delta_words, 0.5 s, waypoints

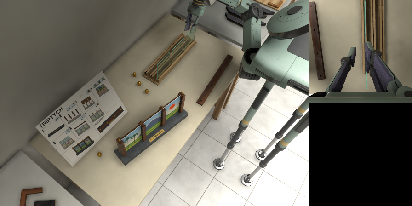R 207 1129 1216, -22 92 -33, -78 3 63, 20. Base. Camera 1360, 0 85 53, 100 0 0

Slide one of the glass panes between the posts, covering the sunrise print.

R right 25 down 27 away 60 tipnear 2 ccw 1 tipleft 4 B500500500
